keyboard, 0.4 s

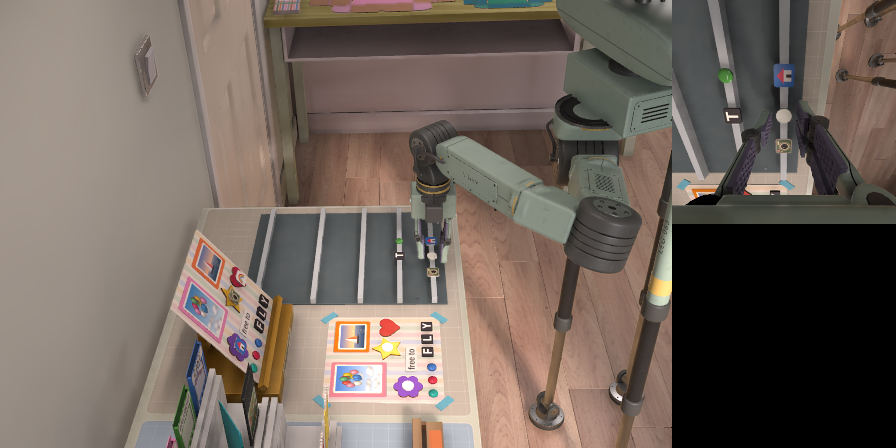R 135 997 1244, 0 100 0, 100 0 -5, 30. Base. Camera 1031, -3 60 80, 100 6 0

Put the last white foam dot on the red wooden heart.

> f3 x16
